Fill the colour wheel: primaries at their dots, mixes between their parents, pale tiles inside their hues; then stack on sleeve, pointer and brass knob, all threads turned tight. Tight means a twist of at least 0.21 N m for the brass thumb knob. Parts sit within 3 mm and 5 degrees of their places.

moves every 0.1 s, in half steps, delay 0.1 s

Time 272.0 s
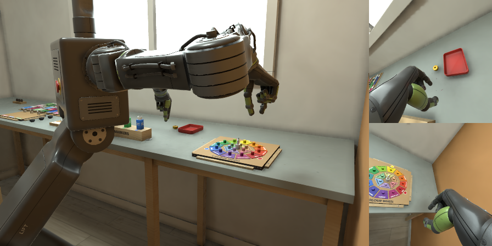C514 R552540447500600500586500550013t515527624i515567625m507544574r490540566l478539560e512505361 L476573578500600500492500400019t515477625i515429626m506457574r490459566l479461559e408526591

L397498585499458503500
L402498582500460500500
L408500576500462500500
L422512565501468502500
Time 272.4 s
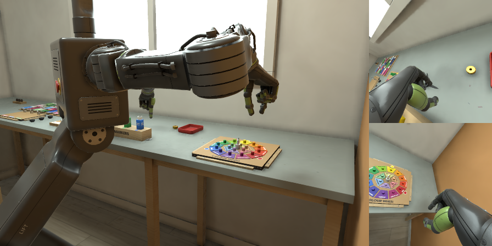C514 R552540447500600500586500550013t515527624i515567625m507544574r490540566l478539560e512505361 L454573596500600499523499403019t515477625i515429626m506457574r490459566l479461559e386519590

L437526551501474502500
L458538535500482500500
L473542521500488500500
L486530511
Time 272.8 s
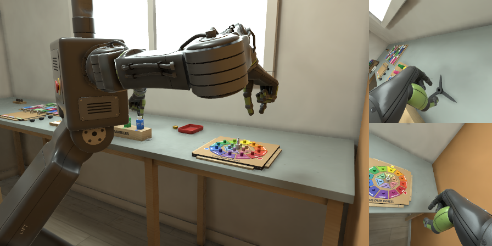C514 R552540447500600500586500550013t515527624i515567625m507544574r490540566l478539560e512505361 L440579608500600499542499409019t515477625i515429626m506457574r490459566l479461559e376516588

L495514503502498499500
hold
L501500497
hold
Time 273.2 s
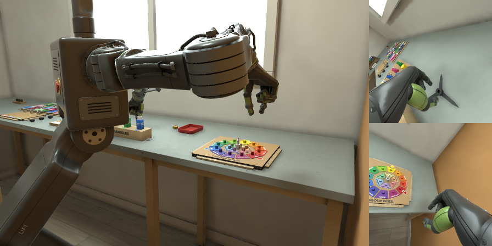C514 R552540447500600500586500550013t515527624i515567625m507544574r490540566l478539560e512505361 L438583610500600500545500411019t515477625i515429626m506457574r490459566l479461559e375516588

hold
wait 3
L501498497
hold
hold
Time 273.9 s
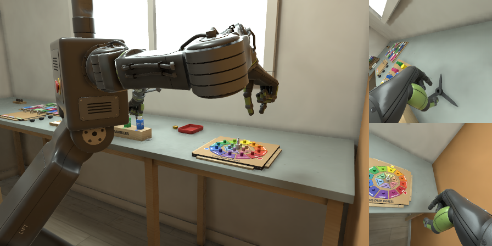C514 R552540447500600500586500550013t515527624i515567625m507544574r490540566l478539560e512505361 L438583609500600500545500411019t515477625i515429626m506457574r490459566l479461559e376516588

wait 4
L501506502
L502514503
L501522502
L500524500
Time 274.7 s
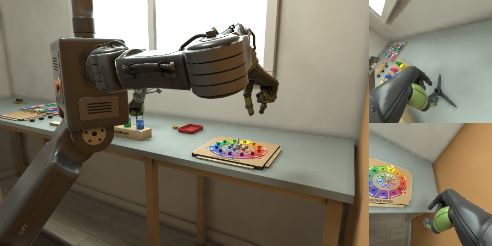C514 R552540447500600500586500550013t515527624i515567625m507544574r490540566l478539560e512505361 L439585610500600500545500411019t515477625i515429626m506457574r490459566l479461559e376517588

L500522500
L500516500t500494500i500506500
L500508500
L499504498t500494500i500507500
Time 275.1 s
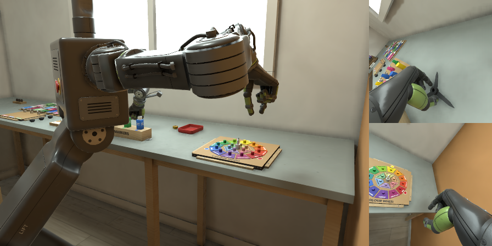C514 R552540447500600500586500550013t515527624i515567625m507544574r490540566l478539560e512505361 L439590610500600500545500411014t515474625i515432626m506457574r490459566l479461559e378518588

Lt500495500i500507500
Lt500495500i501507500
Lt501498499i501504499
Lt501493497i501507497m500500498r500500498l500500498
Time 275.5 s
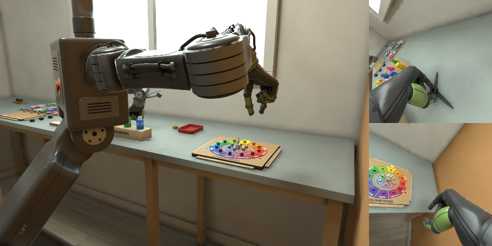C514 R552540447500600500586500550013t515527624i515567625m507544574r490540566l478539560e512505361 L439590610500600500545500411008t515470625i515437627m506457574r490459566l479461559e378519588

Lt501491497i501508497m500500497r500500497
Lt501490498i501508498m500500497r500500497l501500497
L500494500m500500497r500500497
L504470495500504500500i501509498m500500497r500500497l501499498
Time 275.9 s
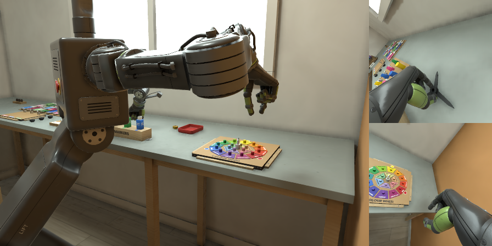C514 R552540447500600500586500550013t515527624i515567625m507544574r490540566l478539560e512505361 L439591610500600500545500411007t515469624i515438626m506456572r490459563l479461557e378519588

L513444487500510500500m500500497r500500497l500500498
L534420468500522500500
L557406447500536500500m500500497r500499497l500500498e519490508
L581420428500548500500m500500497l500499498e543498514
